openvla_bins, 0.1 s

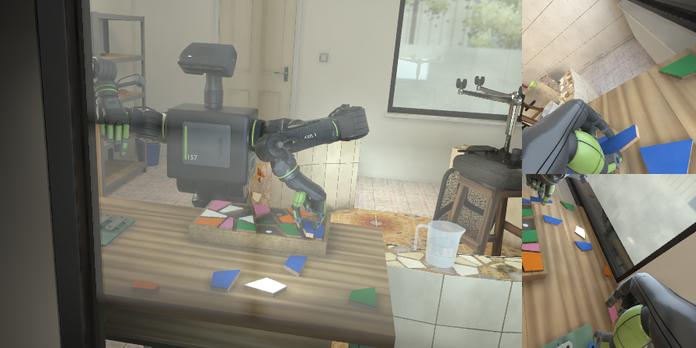R -374 -65 1303, -5 96 28, 51 26 -82, 24, tips 16 20 125, 15 73 126, 7 43 74, -10 41 66, -22 39 59. L 123 130 1260, -4 96 26, -100 -3 -3, 11, tips 15 -27 124, 16 -62 125, 7 -44 64, -10 -41 57, -22 -41 51. Base. Camera 559, 5 -96 -28

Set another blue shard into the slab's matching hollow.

128 128 128 128 128 128 62 128 128 128 128 128 128 128 128 128 128 128 128 128 128 128 127 128 143 130 123 126 0 128 128 128 128 128 128 128 128 128 128 128 128 128 128 128 128 128 128
